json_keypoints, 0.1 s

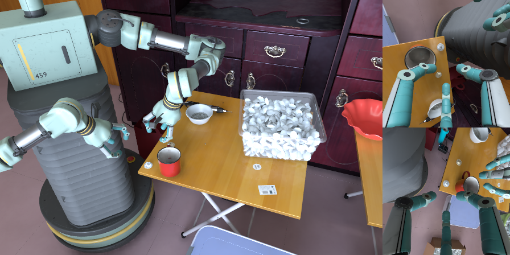R 313 127 727, -23 50 -84, 81 57 11, 46, tips 0 -31 147, 27 16 147, -27 16 147. L 313 272 724, -32 -27 -91, -33 -87 37, 46, tips 0 31 147, 27 -15 147, -27 -15 146. Camera 1108 68 1410, -71 29 -64, 41 91 -3
{"right": {"points": [341.0, 66.9, 827.4, 286.3, 107.9, 723.4, 340.1, 145.5, 730.9], "thumb": [0.0, -31.1, 146.6], "index": [26.8, 15.7, 146.5], "middle": [-26.7, 15.7, 146.5]}, "left": {"points": [350.8, 304.7, 833.7, 302.0, 243.9, 736.7, 323.9, 301.0, 712.3], "thumb": [0.0, 31.3, 146.6], "index": [26.6, -15.5, 146.7], "middle": [-26.5, -15.4, 146.4]}}

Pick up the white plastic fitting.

{"right": {"points": [326.8, 114.5, 827.5, 281.3, 134.7, 713.4, 331.6, 177.1, 720.1], "thumb": [0.0, -31.5, 146.6], "index": [27.0, 15.9, 146.6], "middle": [-27.0, 15.9, 146.6]}, "left": {"points": [368.0, 338.3, 831.1, 315.0, 264.4, 746.2, 326.1, 321.0, 715.2], "thumb": [0.0, 31.4, 146.6], "index": [26.1, -15.1, 146.7], "middle": [-26.1, -14.8, 146.4]}}
